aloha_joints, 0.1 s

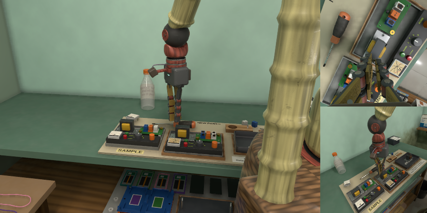R joints -16 24 38 86 -1 32 98, 574 157 985, -1 -1 -100, -99 -16 1, 6. Torso joints 395. Base. Camera -277 392 1375, 91 -19 -37, -21 -98 -1
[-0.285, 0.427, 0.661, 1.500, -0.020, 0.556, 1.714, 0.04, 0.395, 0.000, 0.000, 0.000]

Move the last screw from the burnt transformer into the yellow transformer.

[-0.310, 0.475, 0.657, 1.458, -0.005, 0.550, 1.725, 0.00, 0.395, 0.000, 0.000, 0.000]
